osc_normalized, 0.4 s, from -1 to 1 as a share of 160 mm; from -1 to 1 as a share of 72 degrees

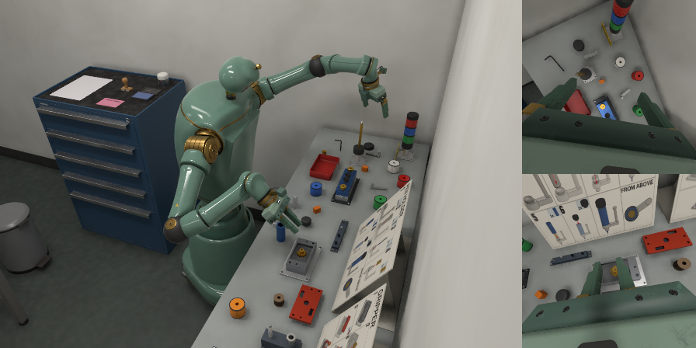R 503 -352 159, 74 0 -67, 0 -100 0, 26. L 636 263 315, 21 24 -95, 78 -62 2, 110. Base. Camera 833 -1368 1157, -33 74 -59, 92 38 -4

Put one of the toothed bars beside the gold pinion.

[0.000, 0.000, 0.000, 0.000, 0.000, 0.000, 0.53, 0.000, 0.000, 0.000, 0.000, 0.000, 0.000, -1.00, 0.174, 0.258, 0.000]
